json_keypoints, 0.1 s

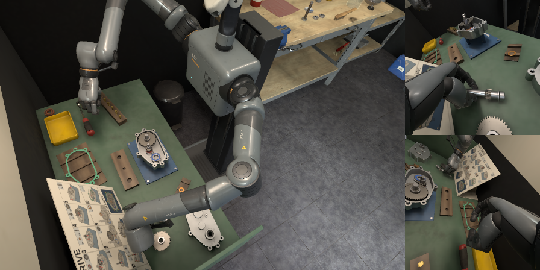R 535 -135 1014, 1 0 -100, 58 81 0, 7, tips 17 30 108, 25 63 109, 6 44 75, -13 40 66. L 522 320 844, -20 7 -98, 6 100 6, 0, tips 12 -37 122, 24 -58 125, 6 -44 68, -13 -40 60. Base. Camera 578 600 1807, -37 -44 -82, -85 52 10
{"right": {"points": [534.4, -134.3, 1134.1, 527.4, -145.3, 1014.1, 542.9, -123.7, 1014.1], "thumb": [16.8, 30.3, 107.9], "index": [25.4, 62.7, 109.5], "middle": [5.6, 44.0, 75.1], "ring": [-13.1, 40.3, 66.5]}, "left": {"points": [546.2, 311.2, 960.7, 522.5, 329.8, 844.1, 521.4, 309.9, 842.9], "thumb": [12.0, -36.5, 122.5], "index": [24.5, -57.9, 124.5], "middle": [5.6, -44.0, 68.2], "ring": [-13.2, -40.3, 60.4]}, "base": [0.0, 0.0, 0.000]}

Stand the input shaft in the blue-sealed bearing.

{"right": {"points": [534.3, -134.6, 1134.1, 527.4, -145.6, 1014.1, 542.8, -124.0, 1014.1], "index": [25.7, 62.7, 109.4], "middle": [5.6, 44.1, 75.2], "ring": [-13.2, 40.4, 65.7]}, "left": {"points": [539.4, 309.1, 966.6, 519.4, 322.9, 848.7, 521.0, 303.0, 847.8], "thumb": [22.1, -59.5, 113.4], "index": [22.6, -34.3, 113.0], "middle": [5.6, -43.9, 66.5], "ring": [-13.2, -40.3, 58.7]}, "base": [0.1, 0.0, 0.000]}
